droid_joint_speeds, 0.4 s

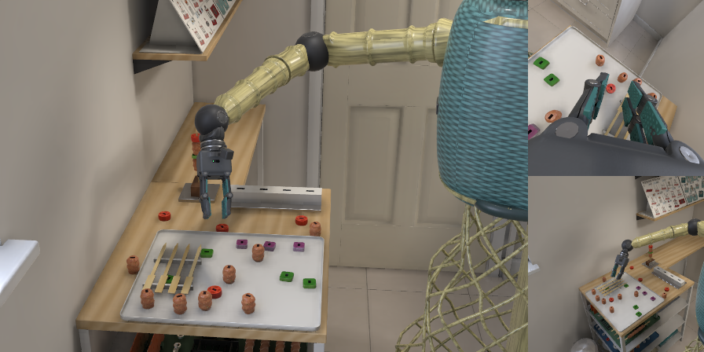R joints 81 15 85 86 111 53 -59, 705 261 209, -22 60 -77, 88 46 11, 35. Torso joints 819. Base. Camera 213 1756 1049, 22 -88 -43, -97 -24 0

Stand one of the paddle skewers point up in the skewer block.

[-0.33, 0.04, 0.10, -0.35, 0.13, -0.23, -0.08, 0.81, 0.000, 0.000, 0.000, 0.000]
